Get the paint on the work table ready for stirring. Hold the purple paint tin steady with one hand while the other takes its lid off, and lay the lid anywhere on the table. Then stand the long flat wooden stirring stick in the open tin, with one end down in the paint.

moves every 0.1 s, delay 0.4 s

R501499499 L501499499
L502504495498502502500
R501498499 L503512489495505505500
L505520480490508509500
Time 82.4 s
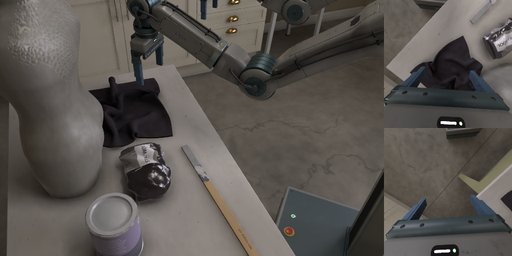C542 R517644584500600500460500408110e594623550 L469644474500600500460500408110e546623440

L507525472485512513500
L509522466480514513500
L511516463475515512500
L511506463472514509500
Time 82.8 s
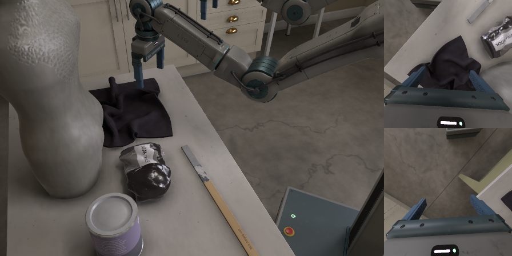C542 R517644584500600500460500408110e594623550 L469646472497600497457495410110e548624440

R501499500 L512498464470513507500
L511490464469511505500
L511484465468509503500
L511480463467506501500
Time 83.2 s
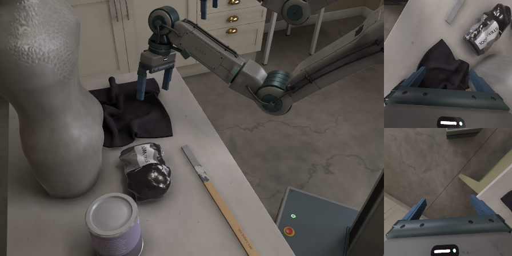C542 R517643584500600500460500408110e594623550 L472654460480595475445468423110e558635439

L510478461467504499500
L508479457467503498500
L506481453467502498500
L503485447466502498500
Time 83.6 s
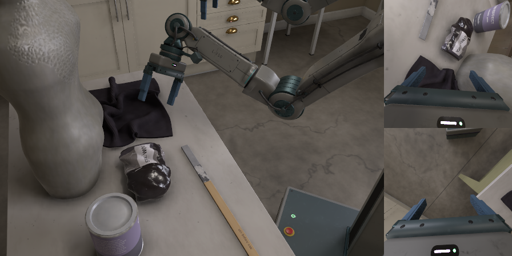C542 R517643584500600500460500408110e594622550 L475651448469579447439441447110e568640441

L501489441466503498500
L499494435467505498500
L498498430468507497500
L497501425469509497500
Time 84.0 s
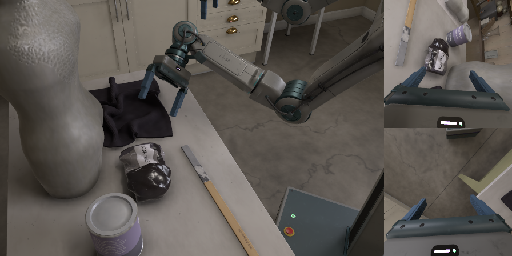C542 R517643584500600500460500408110e594622550 L477645433468553422437426476110e573643440

L497504423470511496500
L497505423471513495500
L497506425472516494500
L498505430474518493500
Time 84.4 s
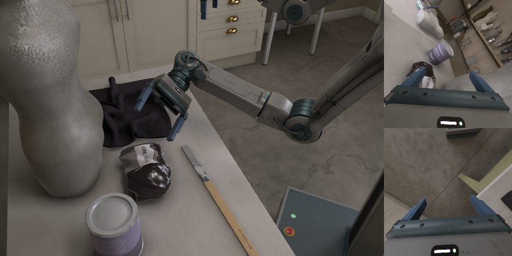C542 R517644584500600500460500408110e594622550 L476643410463520409434425510110e578650427

L499504435476520492500
L500503442478521490500
L500503449480523489500
L501503459481524488500
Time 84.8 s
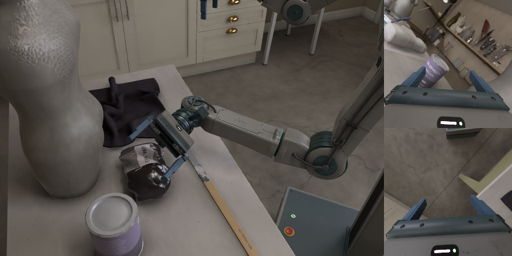C542 R517643584500600500460500408110e594622550 L475645384449491415435439545110e586654401

L502503467483524486500
L503504476485525485500
L505506484487525484500
L506508492489524484500
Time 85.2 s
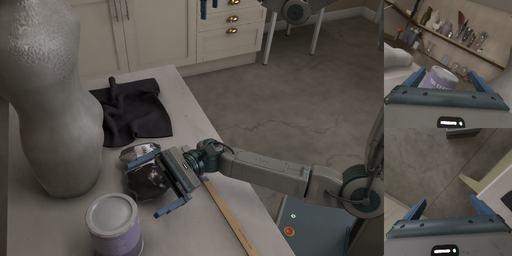C542 R517643584500600500460500408110e594622550 L474647364427478435445462574110e597650370

L508509498490522484500
L509509502492519485500
L509509504494516487500
L507506504496511491500
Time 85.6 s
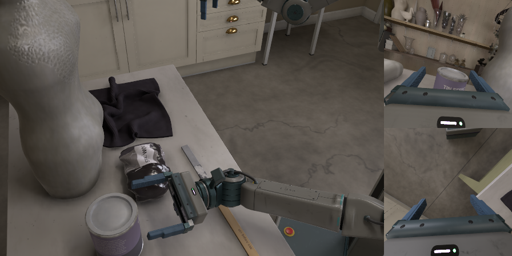C542 R517643583500600500460500408110e594622550 L474649355408484464466485593110e605636344

hold
hold
hold
hold
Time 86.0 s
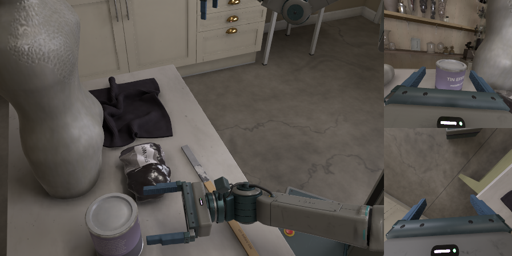C542 R517643584500600500460500408110e594622550 L477653355401498486486498599110e607621328

hold
hold
L502496500
L503496500
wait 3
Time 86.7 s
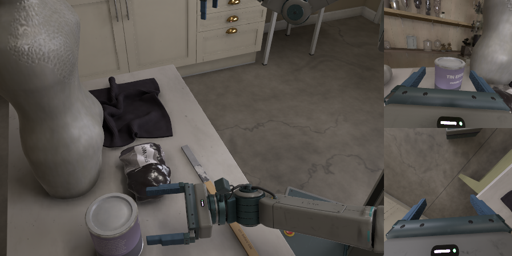C542 R517643584500600500460500408110e594622550 L477654356401500489489500599110e607617325

L493501501
L483504502
L474508502
L469509502
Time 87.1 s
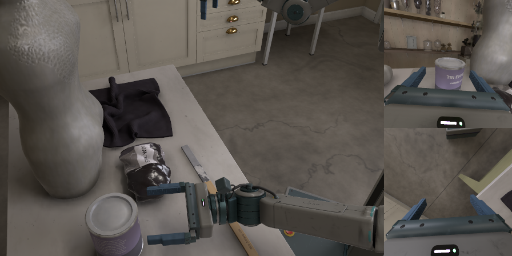C542 R517643584500600500460500408110e594622550 L478653356401500489489500599110e607617325

L469507501
L472504500
L474500498
L475499498
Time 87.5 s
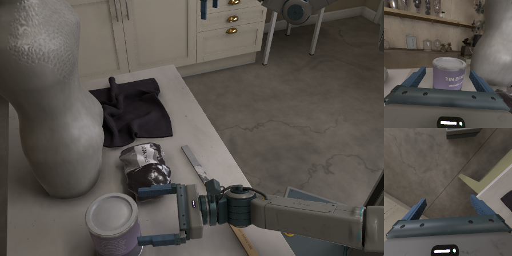C542 R517643584500600500460500408110e594622550 L471655356401500489489500599110e605621329

L478498498
L482498498
L489498499
hold
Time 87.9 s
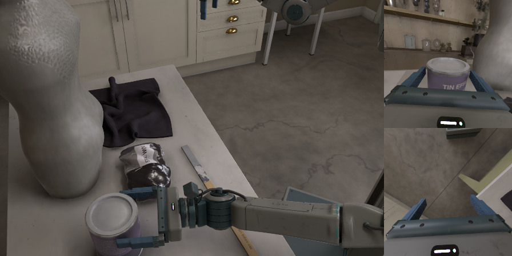C542 R517643584500600500460500408110e594622550 L461657356401500489489500599110e599628336

hold
L501498500500500500478
hold
hold
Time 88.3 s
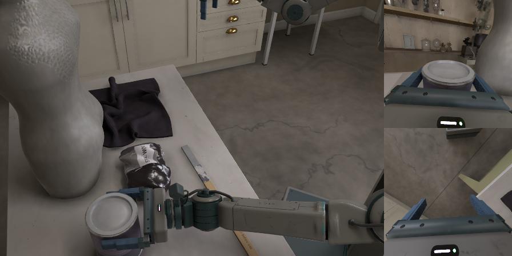C542 R517643584500600500460500408110e594622550 L454657355401500489489500599110e594631340

hold
hold
hold
hold
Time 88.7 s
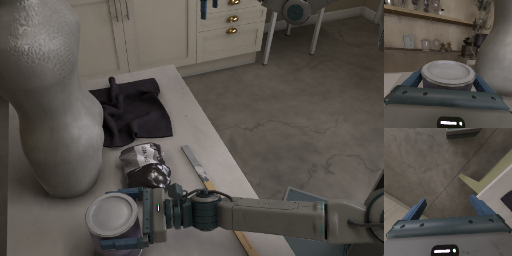C542 R517643584500600500460500408110e594622550 L454657355401500489489500599110e593631341

hold
L502491501
L502484501
L502473501
L502463501
L502456502
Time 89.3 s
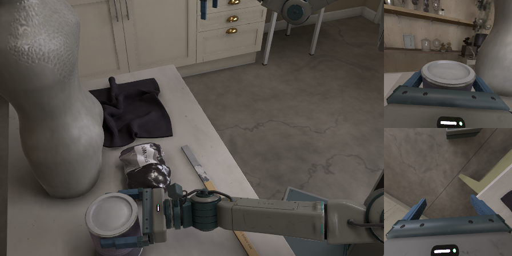C542 R517643584500600500460500408110e594622550 L454657355401500489489500599104e593631341

L502454502
L502453502
L502455501
L502455503500501501500
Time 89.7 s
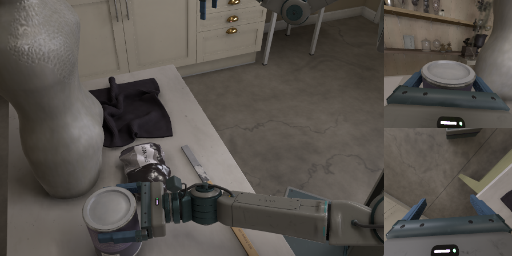C542 R517643583500600500460500408110e594622550 L454650355401501489489500599104e593627336

L502455507500503501500
L505461521500508501500
L509469537500514502500
L513481552500520502500
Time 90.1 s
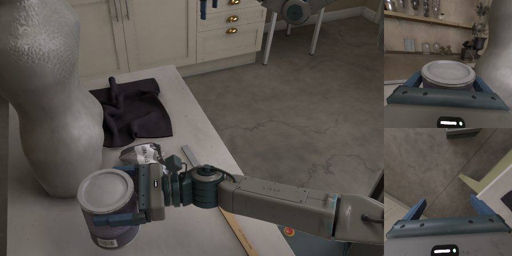C542 R517643584500600500460500408110e594622550 L454636355401501489489500599104e591616328

R502500500 L516489560499523502500
R496504492497503501500 L518495564499524502500
R489509481493508502500 L520497565500524502500
R480514466488513503500 L521497566500523502500
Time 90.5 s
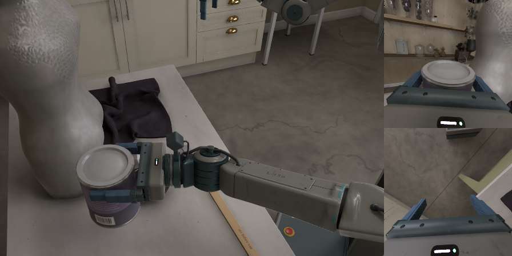C542 R517643583500600500460500408110e594622550 L455624363400500500500499600104e589603321

R473518454483518503500 L521497567500523502500
R471518445480521502500 L520497567500521502500
R472515441477522502500 L519498568500520502500
R476511441476522501500 L515498568500517502500
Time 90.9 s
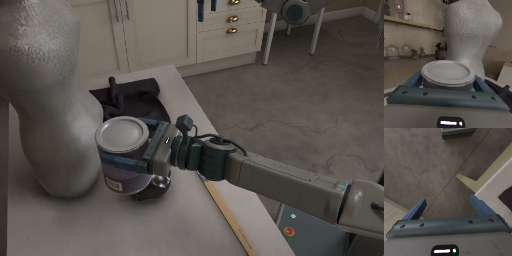C542 R514646580499600495455495411110e594622549 L461623385404498528528499596104e590606322

R479507443475521500500 L512498568500515502500
R481502445474521499500 L507497568500512501500
R483498447473520498500 L503497567500509501500
R485495449473520497500 L500497566500506500500
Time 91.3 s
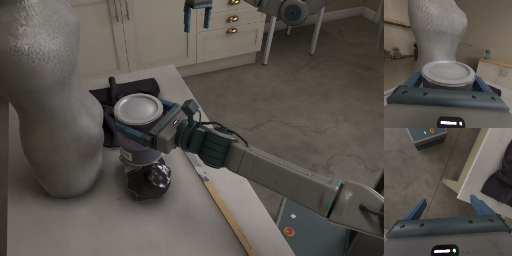C542 R503652561493596473435475428110e591620544 L467624407414497551551500586104e591618330

R487492451473519496500 L498497566500504500500
R489490454472518494500 L498497566500503499500
R491488457472517494500 L498496566
R492488459472517493500 L500495566500502499500
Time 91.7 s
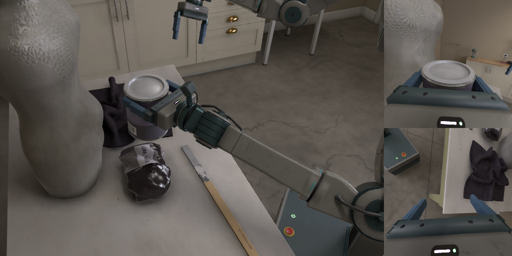C542 R496653542484584448420458457110e590621540 L469625430422496562562501578104e590635347

R493489461473517492500 L502494566500502499500
R493489464473516491500 L506493566500503499500
R493490466473515490500 L509493566499503499500
R493493468473515489500 L513494565499503499500
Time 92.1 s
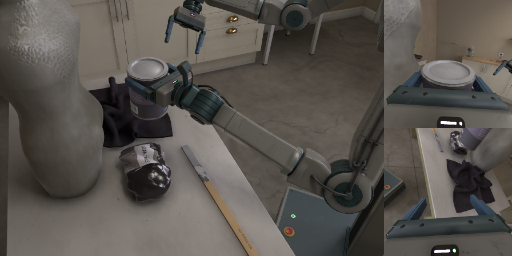C542 R491651526476565428411455490110e590623537 L467625452424497565565500576104e588649372

R493495470473515488500 L516497563499503499500
R494499472475515487500 L516507552
R495501475477514487500 L513518539500502499500
R496503479482511489500 L509523522
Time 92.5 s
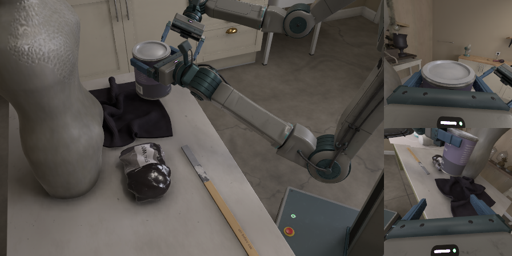C542 R487648513466543416408467520110e593627532 L468625475426499567567500574104e587655398

R497503484486508492500 L505521509
R499502490 L503513501500501500500
R501500495496502498500
hold
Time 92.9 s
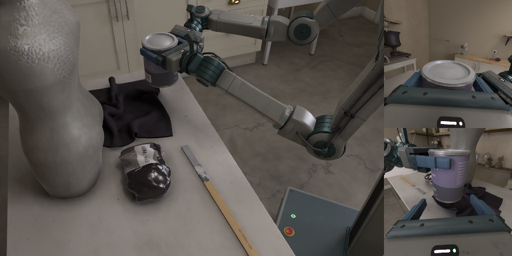C542 R484648504456523413410491543110e596631527 L473629492427500569569500573104e592656418

hold
hold
hold
hold
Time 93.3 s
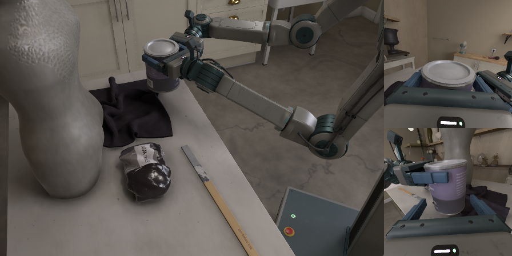C542 R483650500453517413412501548110e597632524 L473634493428500569569499572104e594656420

R503496500
R504495500 L503496500
hold
R504497500
hold
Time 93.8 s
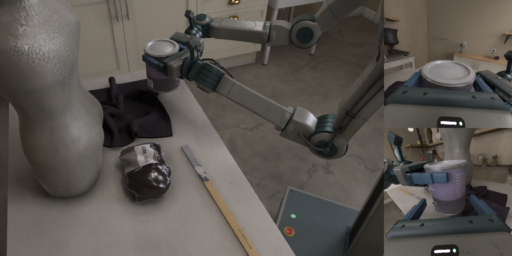C542 R483650500453517413412501548110e597632524 L473634493428501569569500572104e594656420

hold
hold
R498499492
R493500484501501501500
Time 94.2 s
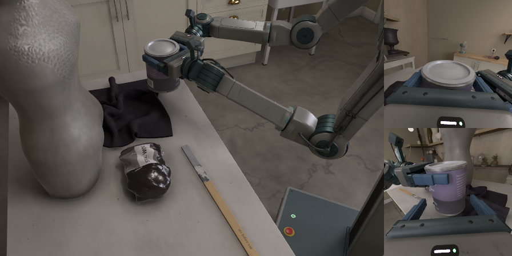C542 R484649500453517413412501548110e597633524 L473634493428501569569500572104e594656420

R489499478
R488499476
R489498476
R490498476
R491497479500500500500
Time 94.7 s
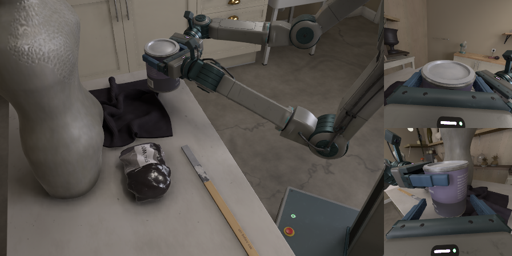C542 R482649497453517414412500548110e597632523 L473634493428501569569500572104e594656420

R493497482
R496498488
hold
hold
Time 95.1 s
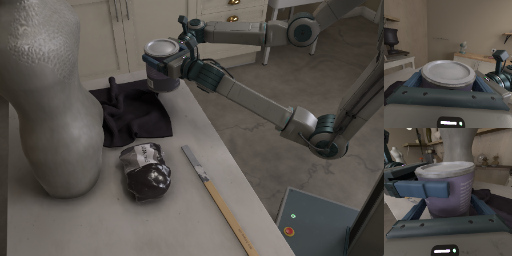C542 R477650489452518414413500548110e593628519 L473634493428501569569500572104e594656420

R503497500500500500478
hold
hold
hold
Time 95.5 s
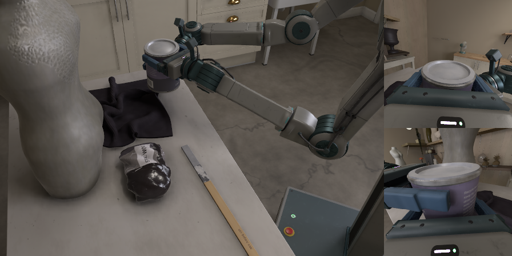C542 R475650485452518414412500548110e590625518 L473634493428501569569500572104e594656420

hold
hold
hold
hold
L502497501500500501510
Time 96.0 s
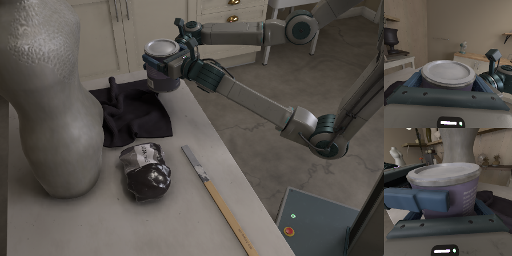C542 R475650485452518414413500548106e590625517 L473634493428501569569499572104e594656420

hold
hold
hold
hold
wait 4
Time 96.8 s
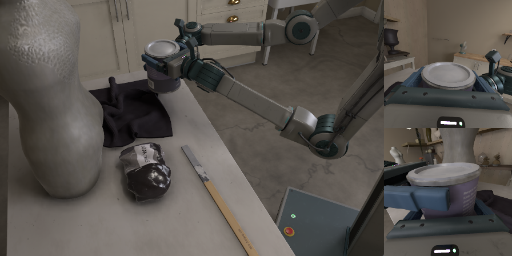C542 R475651485453518414412500548106e590625518 L473634493428500569569500572110e594656420

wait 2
L502494500
L501490501
L501487501500500500500
L501486502
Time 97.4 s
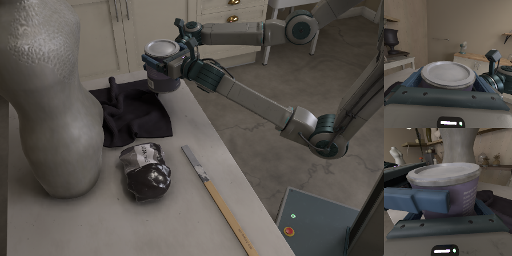C542 R475650485452518414412500548106e590625518 L473634493428500569569500572110e594656420

L501487502
L501488502
L501491501
hold
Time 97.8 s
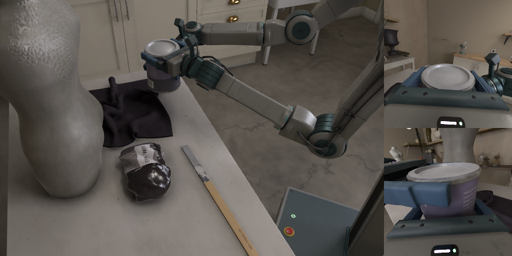C542 R475650485452518414412500548106e590625518 L473632493428500569569500572110e593656420

hold
hold
L503497500500500500478
hold
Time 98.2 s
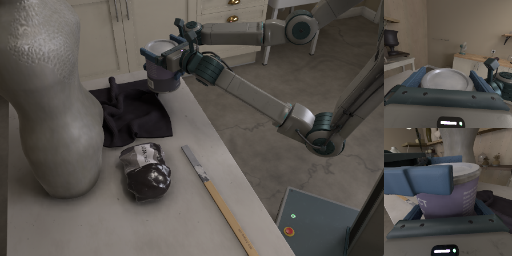C542 R475650485452518414412500548106e590625518 L473629494428500569569500572110e592656421

hold
L502498500
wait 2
R503498501 L502494500
R503500501 L502491500
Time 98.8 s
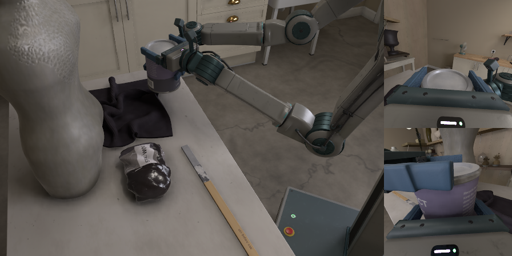C542 R475650485452518414412500548106e590625517 L473628494428500569569499572104e592656421

R503501501 L503487501
R503503501 L503484501501500500500
L503480500
L503479500
L503480500
L502489500
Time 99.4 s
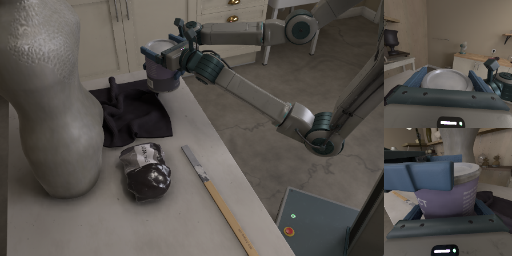C542 R474649485452517414413499548106e590625518 L472628494428501569569500572104e592656421

R503495500 L502490500
R503493500 L503491500
hold
hold
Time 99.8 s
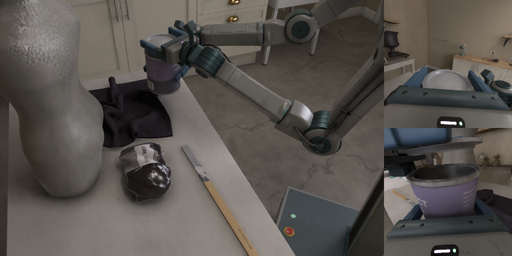C542 R475652485452518414412500548106e590625518 L473622494428500569569499572103e590655422

hold
hold
L506492495499500500500
L512488487497500499500
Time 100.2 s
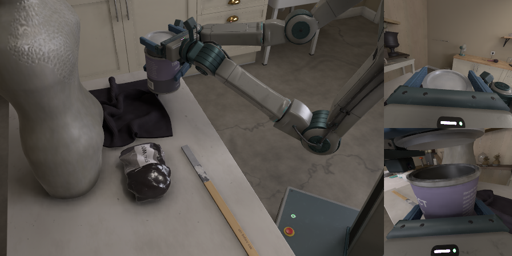C542 R475651485452518414412500548106e590625518 L473620494428500569569499572103e589655422

L523489474495500496500
L533495462493500494500
L539500453493500492500
L542502449492500492500
L542506448492500491500
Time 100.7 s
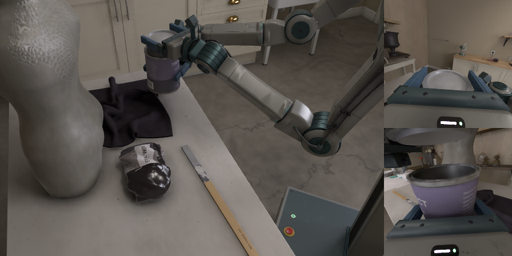C542 R475651485452518414412500548106e590625518 L474618491428502569569500572103e590655421

L541513451491500491500
L534529460491500491500
L525545472491500491500
L515558485492500492500
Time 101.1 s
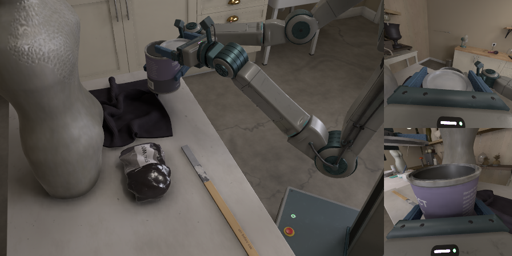C542 R475651485452518414412500548106e590625518 L487618475429515568569500572103e594657404

L508564494493500492500
L504566499493500493500
L503567500493500493500
L503567500494500494500
